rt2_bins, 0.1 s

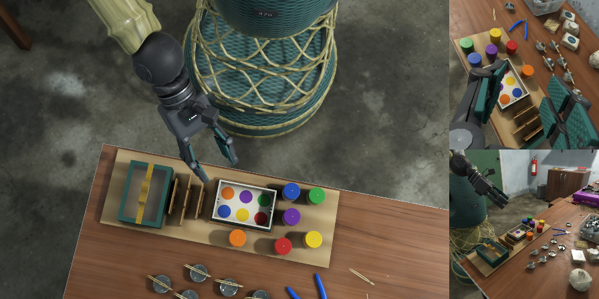R 603 -53 235, 52 48 -71, 70 -71 4, 53. Camera 823 3 1236, -24 -4 -97, -16 99 0

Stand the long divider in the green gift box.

0 131 125 122 123 136 117 170
